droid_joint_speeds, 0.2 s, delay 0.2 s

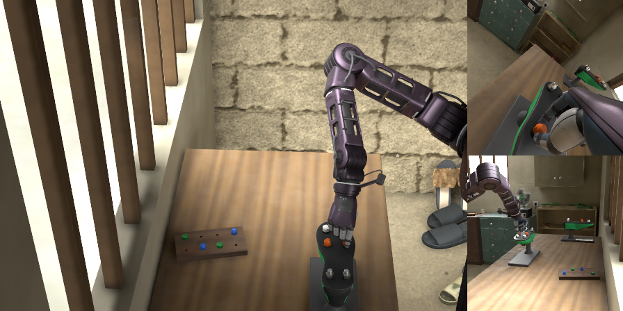R joints 133 48 -144 127 77 -26 39, 442 -120 169, 0 1 -100, 74 68 0, 3, tips 11 28 104, 14 50 105, 6 38 53, -8 35 48, -18 34 44. Torso joints 632. Base. Camera 1427 904 1451, -44 -68 -59, -83 56 -3

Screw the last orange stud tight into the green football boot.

[-0.40, -0.54, 0.58, 0.22, -0.28, -1.83, 2.59, 1.00, 0.000, 0.000, 0.000, 0.000, 0.000, 0.000, 0.000, 0.000, 0.000, 0.000, 0.000, 0.000, 0.000, 0.000, 0.000, -0.002, 0.000, 0.000, 0.00]
